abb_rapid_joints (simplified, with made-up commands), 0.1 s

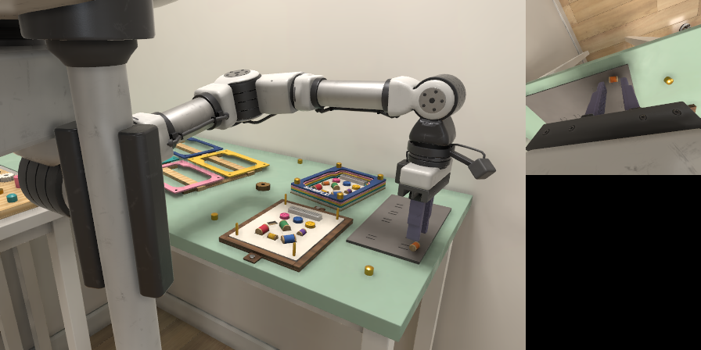R joints 17 100 85 94 79 94 3, 462 -484 46, -1 0 -100, -91 42 0, 27. Torso joints 543. Base. Camera -205 -377 371, 91 23 -35, 25 -97 1
MoveAbsJ [17.3,100.1,85.3,94.3,79.3,93.7,2.7], v10, fine, tool0;
g_MoveTo 26.8;
Set_torso [542.6];
Set_base [0.0,0.0,0.0];

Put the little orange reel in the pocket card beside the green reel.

MoveAbsJ [17.3,100.1,85.2,94.2,79.3,93.8,3.1], v10, fine, tool0;
Set_base [-0.1,0.1,0.0];
